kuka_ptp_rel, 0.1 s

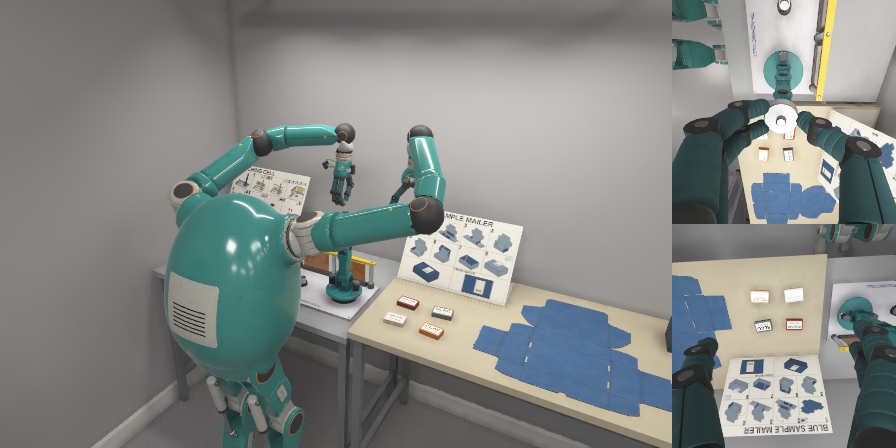R joints 108 109 -66 109 119 -113 -60, 306 -426 447, -1 1 -100, 0 100 1, 126, tips 0 -75 146, 12 74 147, -12 74 147. L joints 127 18 -77 64 -64 97 73, 413 -126 402, 0 1 -100, 100 -4 0, 25, tips 0 20 145, 12 -22 146, -12 -22 147. Torso joints 477. Base. Camera -967 -866 985, 80 45 -40, 49 -87 1

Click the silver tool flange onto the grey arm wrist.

L: PTP_REL {A1 -0.34, A2 -0.36, A3 -0.25, A4 0.02, A5 -0.27, A6 -0.51, A7 0.57}
L: GRIP(10.2)
